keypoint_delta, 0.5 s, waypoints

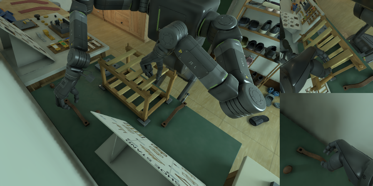R -286 557 402, 0 100 1, -69 1 -73, 29, tips 15 25 124, 24 69 125, 6 68 125, -10 40 66, -21 39 60. L 91 425 479, 19 97 -18, 72 -26 -65, 22, tips 15 -27 124, 24 -64 126, 6 -64 125, -10 -42 56, -22 -42 51. Base. Camera 635, 5 75 66, 100 -7 0

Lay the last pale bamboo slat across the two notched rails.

R500500500t500500500i500500500m500500500r500499500l501500501 L502500492476510527497498509t501490498i499506498m499505498r500500501l500500500 B500500500
